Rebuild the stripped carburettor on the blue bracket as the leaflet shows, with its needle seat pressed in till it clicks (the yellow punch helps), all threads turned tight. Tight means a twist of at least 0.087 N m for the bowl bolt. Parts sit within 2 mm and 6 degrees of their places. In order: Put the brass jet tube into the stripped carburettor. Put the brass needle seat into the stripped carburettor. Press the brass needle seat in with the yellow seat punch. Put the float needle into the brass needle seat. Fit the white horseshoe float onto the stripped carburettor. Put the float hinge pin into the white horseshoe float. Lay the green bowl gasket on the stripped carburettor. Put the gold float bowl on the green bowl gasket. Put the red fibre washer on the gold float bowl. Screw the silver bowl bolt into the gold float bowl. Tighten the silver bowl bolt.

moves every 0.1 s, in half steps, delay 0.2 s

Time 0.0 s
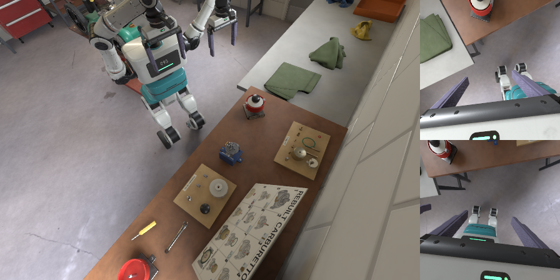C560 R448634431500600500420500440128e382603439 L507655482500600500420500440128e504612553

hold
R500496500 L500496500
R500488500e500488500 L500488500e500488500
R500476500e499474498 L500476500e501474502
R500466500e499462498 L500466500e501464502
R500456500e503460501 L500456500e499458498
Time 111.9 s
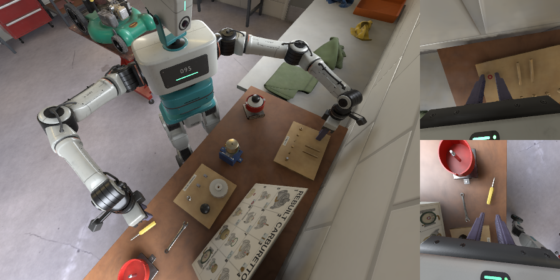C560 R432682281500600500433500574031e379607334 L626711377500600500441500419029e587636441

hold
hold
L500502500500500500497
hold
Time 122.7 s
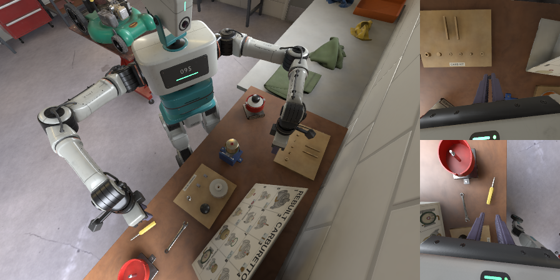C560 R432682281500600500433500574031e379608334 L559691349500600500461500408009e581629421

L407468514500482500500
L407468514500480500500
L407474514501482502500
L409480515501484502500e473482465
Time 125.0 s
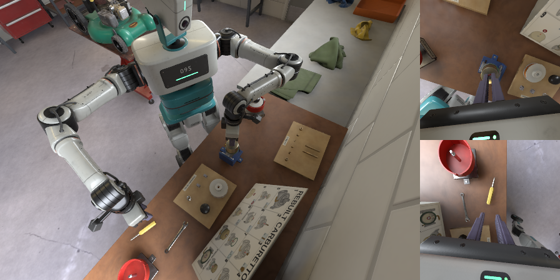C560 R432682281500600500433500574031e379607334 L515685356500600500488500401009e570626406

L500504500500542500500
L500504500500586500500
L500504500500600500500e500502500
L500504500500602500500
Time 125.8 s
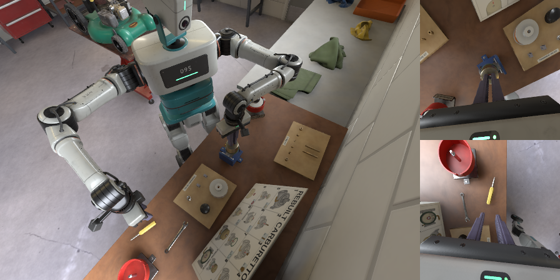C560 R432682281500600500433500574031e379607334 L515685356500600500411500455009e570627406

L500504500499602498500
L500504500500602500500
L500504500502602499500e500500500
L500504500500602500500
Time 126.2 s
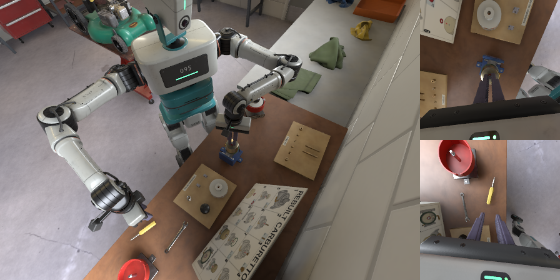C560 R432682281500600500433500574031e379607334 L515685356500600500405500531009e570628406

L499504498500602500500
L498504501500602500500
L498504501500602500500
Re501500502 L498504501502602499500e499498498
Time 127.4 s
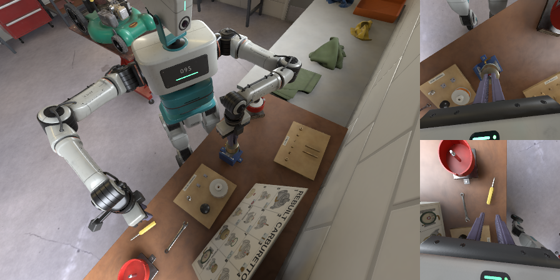C560 R432682281500600500433500574031e380607334 L515685356500600499588500547009e570629406

L499504503501602502500e503498501
L499504503501596502507
L499502503500560500500
hold
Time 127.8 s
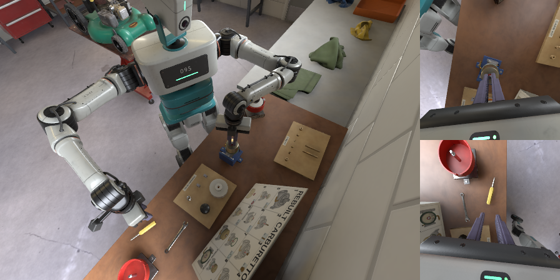C560 R432682281500600500433500574031e380607334 L515685356500600500596500473009e570629406

L499502503502504499500
hold
hold
hold
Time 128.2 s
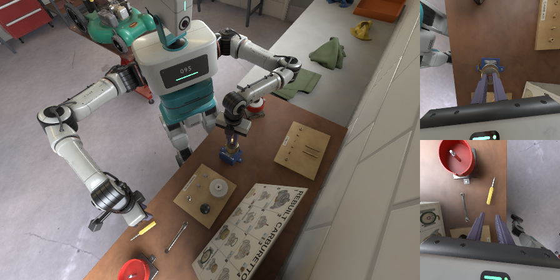C560 R432682281500600500433500574031e380607334 L515686356500600500590500456016e570629406

hold
L499500498500456500500
L499500498500410500500
L500500500498396501500
L500500500498396501500e504496502
L500500500500396500500
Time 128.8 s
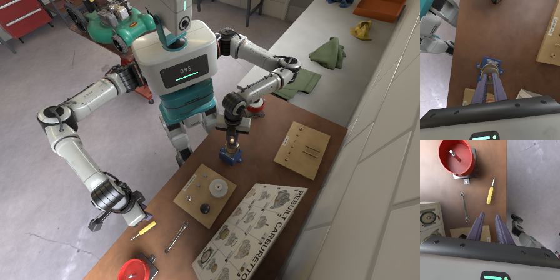C560 R432682281500600500433500574031e380607334 L515686356500600500599500488016e570629406

L502500499500394500500
L500502500500394500500
L501500502500396500500e502496499
L500500500500396500500
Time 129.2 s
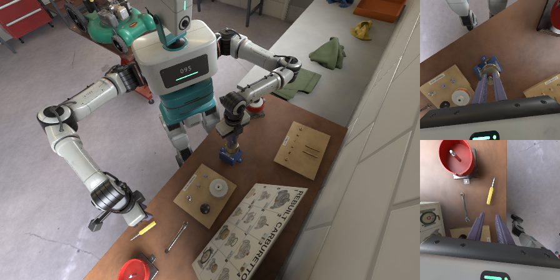C560 R432682281500600500433500574031e380607334 L515686356500600500577500563016e570629406

L500500500500396500500
L500500500501396502500e502496499
L500500500501394502500
L502500499500394500500
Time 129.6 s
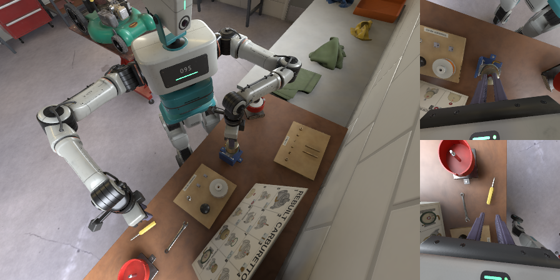C560 R432682281500600500433500574031e380607334 L515686356500600500508500600016e570629406

Re501500502 L500500500500396500500e500496500
L500500500500396500500
L500500500500396500500
L500500500500396500500
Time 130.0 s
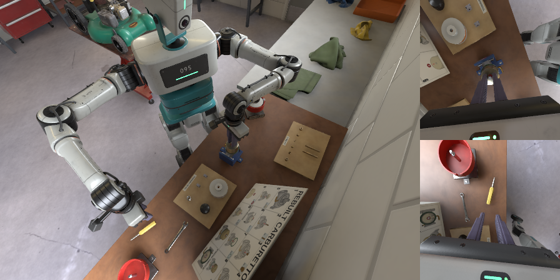C560 R432682281500600500433500574031e380606334 L515686356500600500434500575016e570628406

L498500501500394500500e500496500
L500500500500394500500
L500500500501396502500
L500500500501396502500e501492502
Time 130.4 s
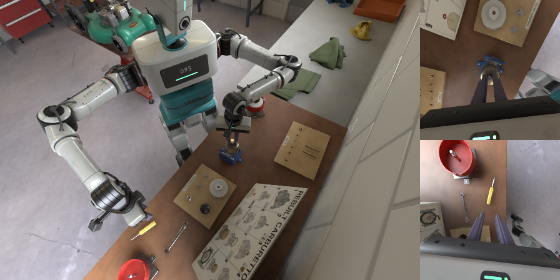C560 R432682281500600500433500574031e380606334 L515686356500600500400500504016e570628406

L500500500500396500500
L500500500500396500500
L500500500500396500500
L500500500500394500500
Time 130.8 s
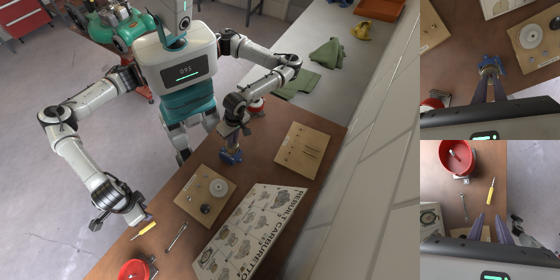C560 R432682281500600500433500574031e380607334 L515686356500600500428500431016e570626406

L500500500500402500500
L500500500500440500500
hold
Le501490502
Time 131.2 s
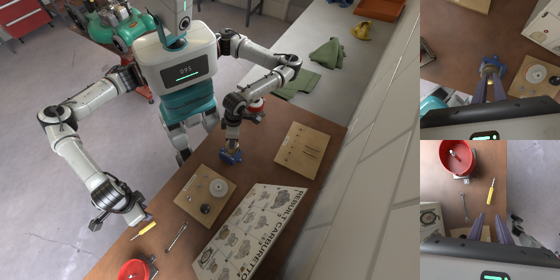C560 R432682281500600500433500574031e380607334 L515686356500600500498500400016e570627406

L500500500500500500490
hold
hold
hold
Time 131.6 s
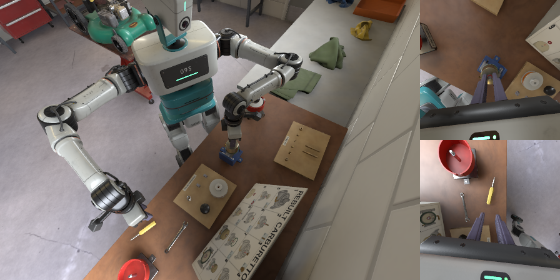C560 R432682281500600500433500574031e380607334 L515686356500600500507500400016e570626406

hold
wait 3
L500500500500544500500
L500500500500590500500
L500500500500604500500
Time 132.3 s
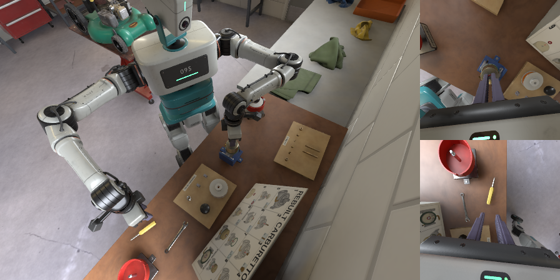C560 R432682281500600500433500574031e380607334 L515686356500600500507500400009e570626406

L500500500500604500500
L500500500500604500500
L500500500500606500500e500500500
L500500500500606500500
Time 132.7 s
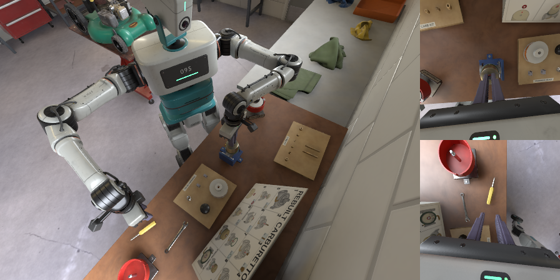C560 R432682281500600500433500574031e380607334 L515686356500600500438500421009e570627406

L500500500500604500500
L500500500500604500500e500500500
Re497506499 L500500500500606500500
L500500500500606500500
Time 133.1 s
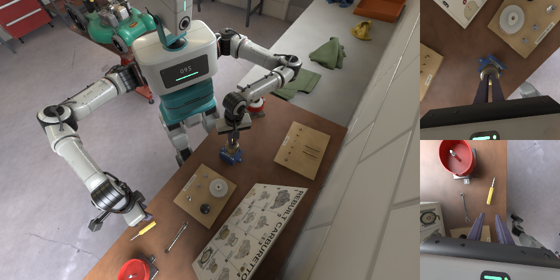C560 R432682281500600500433500574031e380606334 L515686356500600500400500490009e570628406

L500500500500604500500
L500500500500604500500e500500500
L500500500500604500500
L500500500500604500500
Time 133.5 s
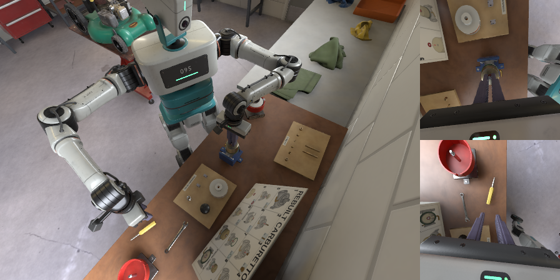C560 R432682281500600500433500574031e380607334 L515686356500600500424500565009e570628406

L500500500500606500500
L498500501500606500500e502498499
L498500501500604500500
L498500501500604500500
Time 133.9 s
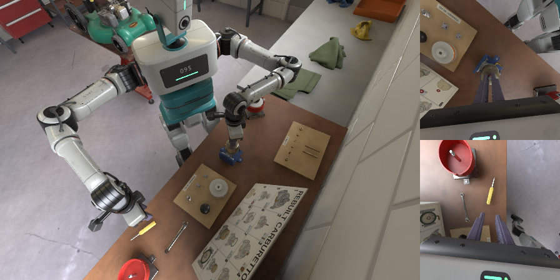C560 R432682281500600500433500574031e380607334 L515686356500600500495500600009e570629406

L498500501500606500500
L498500501500606500500
L498498501500604500500e502496499
L498498501500604500500
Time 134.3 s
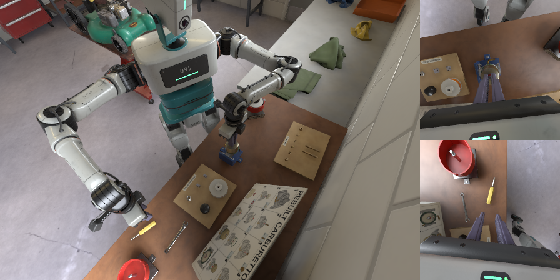C560 R432682281500600500433500574031e380607334 L515686356500600500568500573009e570629406

L498498501500606500500
L498498501500606500500
L498498501500596500507
L498498501500560500500
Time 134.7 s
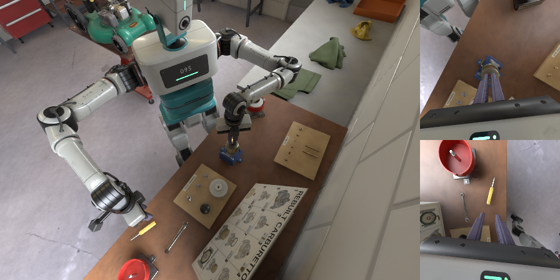C560 R432682281500600500433500574031e380607334 L515686356500600500600500501009e570629406

hold
hold
hold
hold
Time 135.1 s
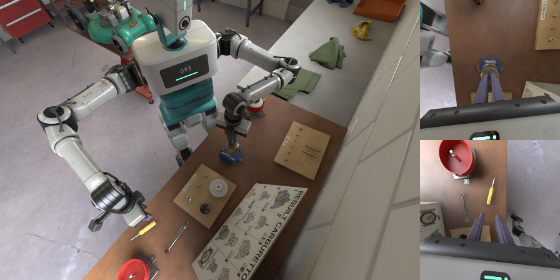C560 R432682281500600500433500574031e380607334 L515686356500600500590500456009e570630406

hold
hold
hold
L502500499500456500500e503492501
L502500499500412500500
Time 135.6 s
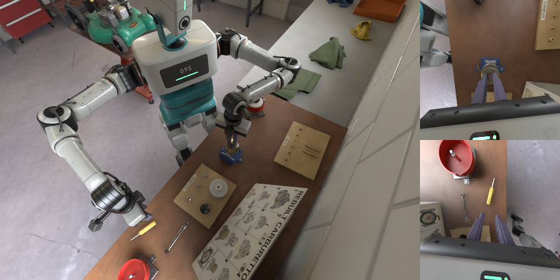C560 R432682281500600500433500574031e380607334 L515686356500600500590500456016e570630406

L500500500500396500500
L500500500500394500500
L500502500500396500500e503498501
L500502500500396500500
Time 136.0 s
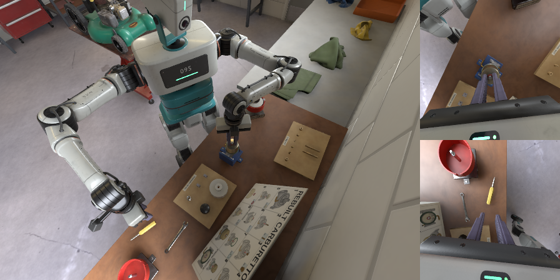C560 R432682281500600500433500574031e380607334 L515686356500600500598500518016e570629406

L501500502500396500500
L500498500500396500500e503498501
L500500500500394500500
L500500500500394500500
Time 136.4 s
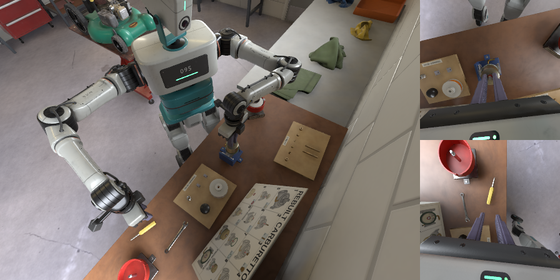C560 R432682281500600500433500574031e380607334 L515686356500600500556500583016e570629406

L500500500500396500500e500494500
L500500500500396500500
L500500500500396500500
Re501500502 L500500500500396500500e501496502
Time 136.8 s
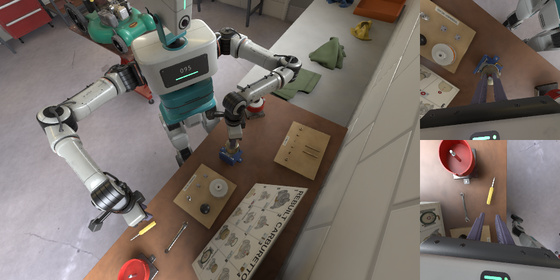C560 R432682281500600500433500574031e380607334 L515686356500600500478500598016e570629406

L500500500500394500500
L500500500500394500500
L500500500501396502500
L500500500501396502500e501494502
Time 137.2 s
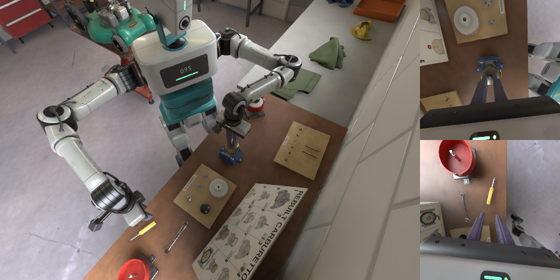C560 R432682281500600500433500574031e380607334 L515686356501600500414501552016e570628406

L500500500500396500500
L500500500500396500500
L500500500500394500500
L500500500500394500500
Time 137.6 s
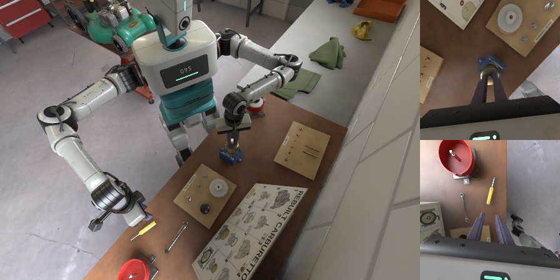C560 R432682281500600500433500574031e380607334 L515686356500600500403500475016e570627406

L500500500500396500500e500496500
L500500500500396500500
L500500500500396500500
L500500500500402500500e501492502
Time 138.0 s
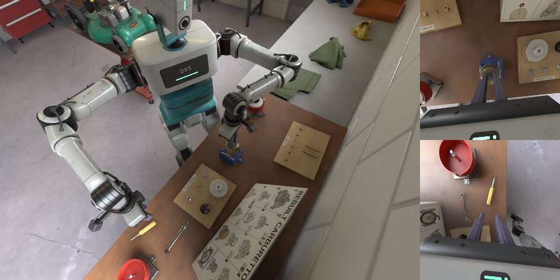C560 R432682281500600500433500574031e380606334 L515686356500600500452500412016e570627406

L500500500498440501500
L500498500498480501500
hold
L500500500500500500490
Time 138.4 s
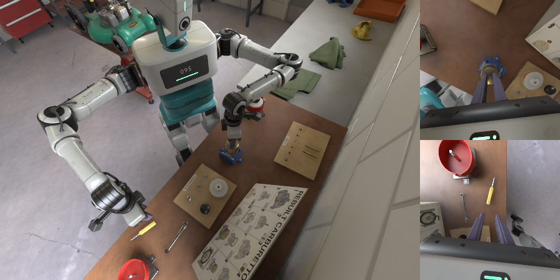C560 R432682281500600500433500574031e380607334 L515686356500600500506500400016e570626406

hold
hold
hold
hold
hold
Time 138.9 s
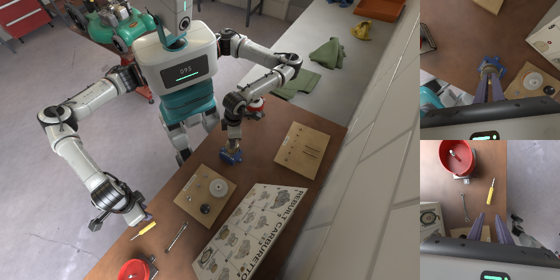C560 R432682281500600500433500574031e380607334 L515686356500600500507500400009e570626407

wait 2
L500502500500546500500
L500502500500590500500
L500500500500604500500
L500500500502604499500
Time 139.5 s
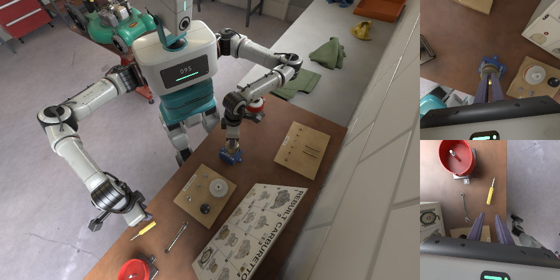C560 R432682281500600500433500574031e380607334 L515686356500600500483500401009e570626407

L500500500502604499500e499500498
L500500500500606500504
L500500500500606500500
L500500500500604500500
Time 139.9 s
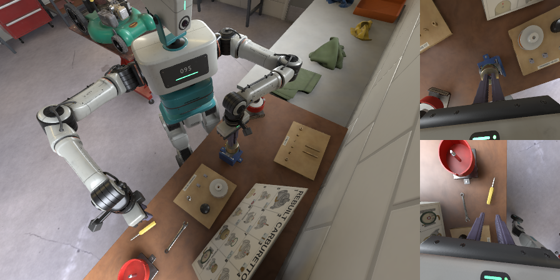C560 R432682281500600500433500574031e380606334 L515686356500600500417500444009e570627406

L500500500500604500500e501498502
L500500500500604500500
L500500500500606500500
L500500500500606500500
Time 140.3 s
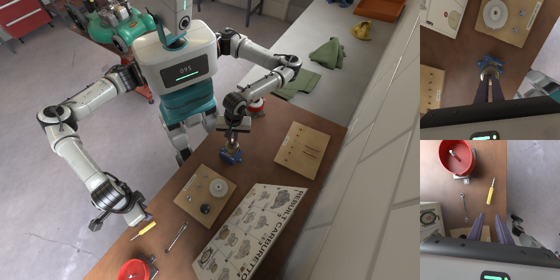C560 R432682281500600500433500574031e380606334 L515686356500600500402500521009e570628406

L500500500500604500500
L500500500500604500500e501498502
L498500501500606500500
L498500501500606500500
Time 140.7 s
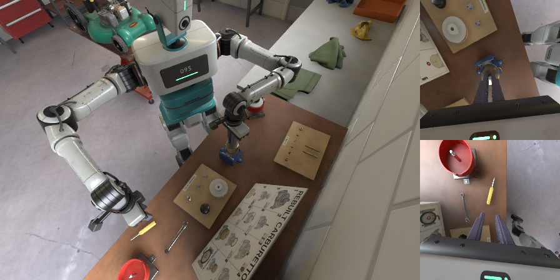C560 R432682281500600500433500574031e380607334 L515686356500600500447500585009e570629406

L498500501500604500500
L498500501500604500500e503500501
L498500501500606500500
L498500501500606500500
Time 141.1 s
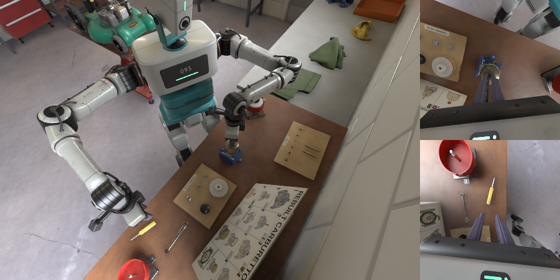C560 R432682281500600500433500574031e380607334 L515686356500600500525500597009e570629406

L498500501500604500500
L498500501500604500500e503498501
L498500501500606500500
L498500501500606500500
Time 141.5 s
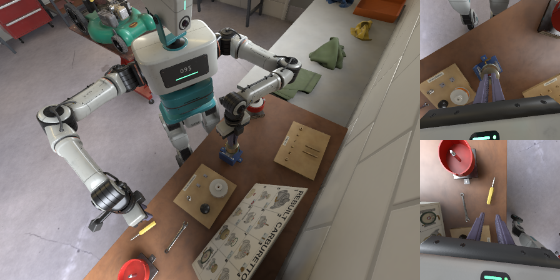C560 R432682281500600500433500574031e380606334 L515686356500600500587500549009e570629406

L498500501500604500500
L498500501500598500510
L498500501500560500507
L498500501501520502500
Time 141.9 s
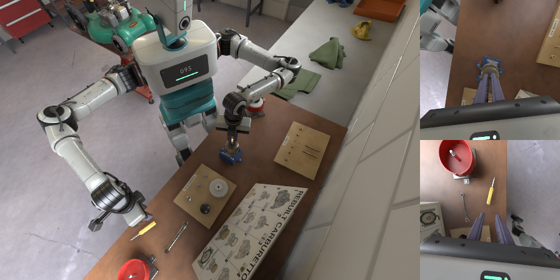C560 R432682281500600500433500574031e380607334 L515686356500600500596500472009e570630406

hold
hold
hold
L502500499
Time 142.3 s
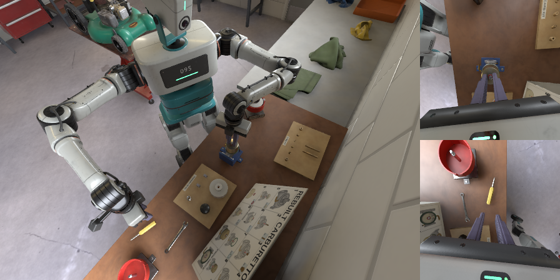C560 R432682281500600500433500574031e380607334 L515686356499600500589500455016e570630406

hold
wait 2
L500500500500456500500e502490499
L500500500500412500500
L501500502502396499500
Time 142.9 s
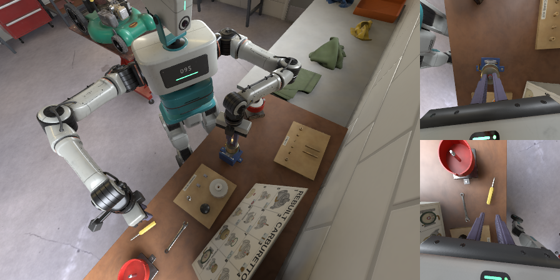C560 R432682281500600500433500574031e380607334 L515686356499600500592501460016e570630406

L501500502502394499500
L500500500500396500500
L500500500500396500500e502496499
L500500500500396500500
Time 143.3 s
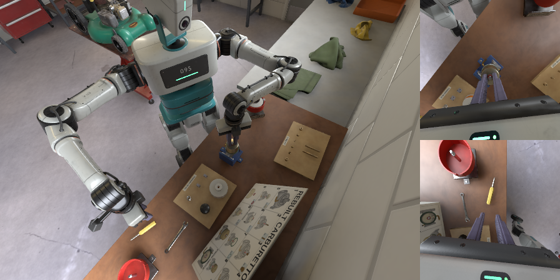C560 R432682281500600500433500574031e380607334 L515686356500600500593500537016e570629406

L500500500500396500500
L500500500500394500500
L502500499500394500500e499494498
L500500500500396500500
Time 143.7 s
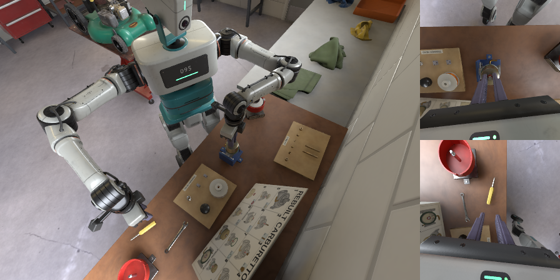C560 R432682281500600500433500574031e380607334 L515686356500600500538500592016e570629406

L500500500500396500500
L500500500500396500500
Re501500502 L500500500500394500500e499492498
Re499508498 L500500500500394500500
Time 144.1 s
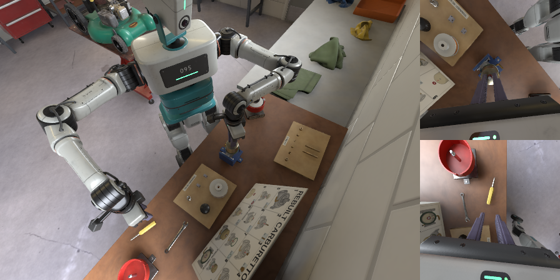C560 R432682281500600500433500574031e380606334 L515686356500600500460500592016e570629406

L500498500501396502500
L500500500501396502500
L500502500500396500500
L500500500500396500500
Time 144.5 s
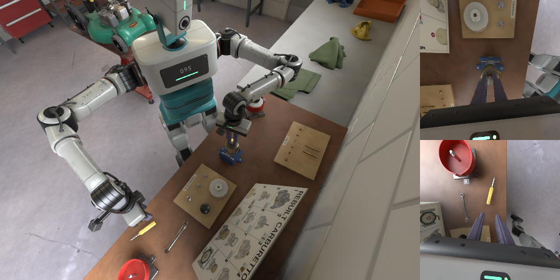C560 R432682281500600500433500574031e379607334 L515686356500600500406500534016e570627406

L500500500501394502500e501492502
L500500500501394502500
L500500500500396500500
L500498500500396500500
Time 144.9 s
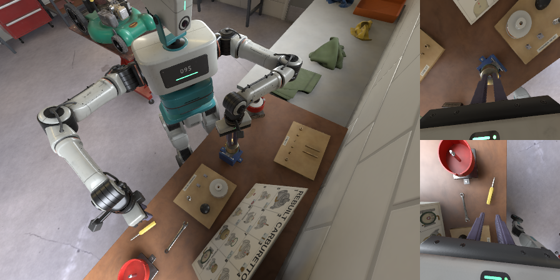C560 R432682281500600500433500574031e379607334 L515686356500600500410500456016e570627406

L500500500500396500500
L500500500500396500500
L500500500500402500500e501490502
L500500500500440500500
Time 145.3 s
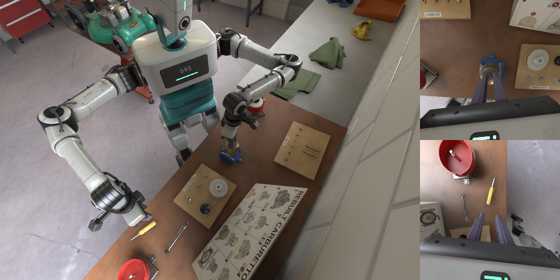C560 R432682281500600500433500574031e379607334 L515686356500600500469500405016e570627406

L500500500500480500500
hold
L500500500500500500490
hold
